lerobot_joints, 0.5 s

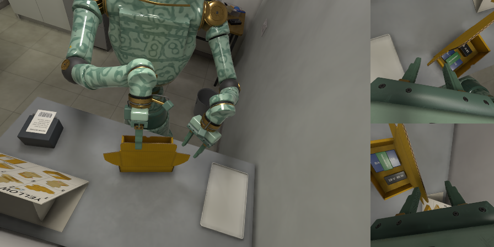R joints 70 7 -53 88 82 -132 12, 568 -30 303, 50 1 -86, 86 2 50, 57. L joints 51 22 -28 92 93 -123 29, 556 158 230, 28 -32 -90, -75 -66 -1, 51. Torso joints 435. Base. Camera 896 -11 901, -55 19 -82, 5 98 19
{"right_j1.pos": 70.4, "right_j2.pos": 6.8, "right_j3.pos": -53.3, "right_j4.pos": 88.0, "right_j5.pos": 82.2, "right_j6.pos": -131.7, "right_j7.pos": 11.9, "right_grip.pos": 52, "left_j1.pos": 50.8, "left_j2.pos": 21.8, "left_j3.pos": -28.4, "left_j4.pos": 92.4, "left_j5.pos": 92.5, "left_j6.pos": -123.3, "left_j7.pos": 29.4, "left_grip.pos": 46, "t1.pos": 435.1, "forward.pos": 0.0, "left.pos": 0.0, "turn_left.pos": 0.0}

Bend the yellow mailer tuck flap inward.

{"right_j1.pos": 64.3, "right_j2.pos": 8.2, "right_j3.pos": -56.2, "right_j4.pos": 87.8, "right_j5.pos": 71.7, "right_j6.pos": -121.5, "right_j7.pos": 6.3, "right_grip.pos": 31, "left_j1.pos": 50.9, "left_j2.pos": 21.8, "left_j3.pos": -28.4, "left_j4.pos": 92.3, "left_j5.pos": 92.6, "left_j6.pos": -123.3, "left_j7.pos": 29.3, "left_grip.pos": 46, "t1.pos": 435.1, "forward.pos": 0.0, "left.pos": 0.0, "turn_left.pos": 0.0}
